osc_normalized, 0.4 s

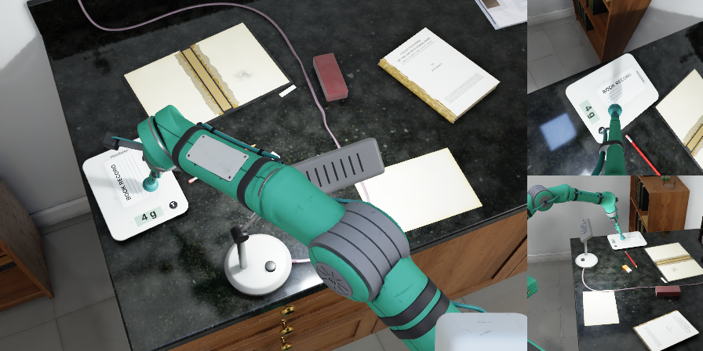R 315 772 51, 11 36 -93, 87 41 27, 40. Camera -166 284 1157, 46 22 -86, 40 -92 -2

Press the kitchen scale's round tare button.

[-0.046, -0.232, -0.107, 0.043, -0.020, -0.014, -1.00]
